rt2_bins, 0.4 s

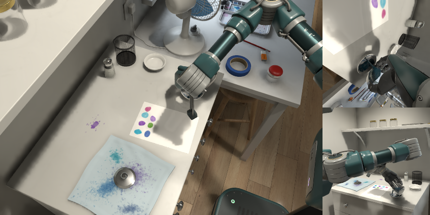R 467 -239 68, -38 -73 -56, 87 -8 -48, 52, tips 15 12 124, 21 77 125, 4 81 126, -12 78 121, -27 75 109. Camera 373 377 816, 19 -52 -84, -92 -38 3

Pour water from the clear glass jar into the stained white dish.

0 129 131 128 128 128 128 156 128 128 128 128 128 128 128 128 128 128 128 128 128 128 128
